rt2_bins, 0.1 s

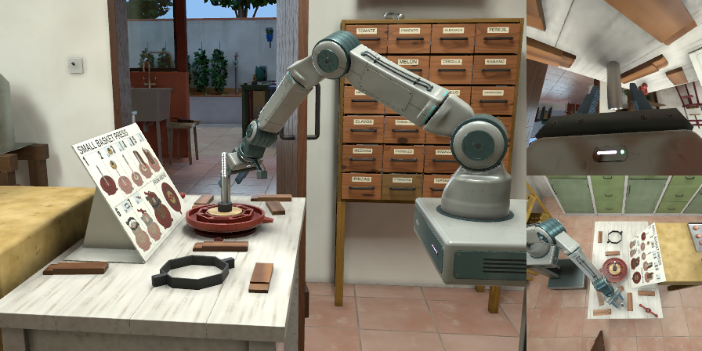R 678 -417 74, 48 -48 -73, 70 72 -2, 55. Base. Camera 427 1273 456, 9 -97 -21, -100 -9 0

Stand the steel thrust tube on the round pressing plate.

0 132 124 125 128 128 128 126 128 128 128
